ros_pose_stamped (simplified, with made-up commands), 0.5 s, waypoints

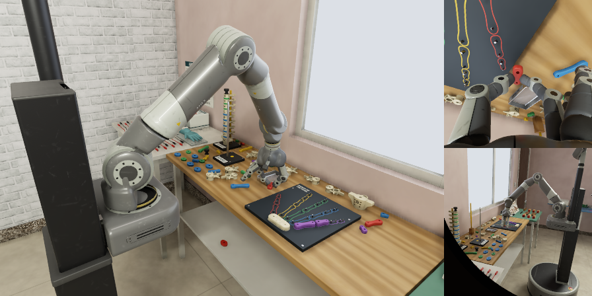R 649 59 70, 16 11 -98, -46 89 2, 9, tips 0 -19 176, 30 115 165, 0 13 178, -30 115 165. Base. Camera -127 -684 644, 53 76 -37, 82 -58 0
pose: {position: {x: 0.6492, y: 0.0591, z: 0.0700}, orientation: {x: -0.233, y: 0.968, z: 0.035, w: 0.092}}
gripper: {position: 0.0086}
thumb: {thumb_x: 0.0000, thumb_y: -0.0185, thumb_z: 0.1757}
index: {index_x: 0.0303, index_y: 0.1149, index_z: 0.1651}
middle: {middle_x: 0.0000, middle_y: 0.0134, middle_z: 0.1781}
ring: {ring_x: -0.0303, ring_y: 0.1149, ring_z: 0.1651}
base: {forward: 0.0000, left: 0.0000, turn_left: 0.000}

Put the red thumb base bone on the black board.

pose: {position: {x: 0.6305, y: 0.0009, z: 0.0540}, orientation: {x: -0.311, y: 0.946, z: 0.042, w: 0.086}}
gripper: {position: 0.0000}
thumb: {thumb_x: 0.0000, thumb_y: -0.0165, thumb_z: 0.1750}
index: {index_x: 0.0303, index_y: 0.1147, index_z: 0.1653}
middle: {middle_x: 0.0000, middle_y: 0.0096, middle_z: 0.1776}
ring: {ring_x: -0.0303, ring_y: 0.1147, ring_z: 0.1653}
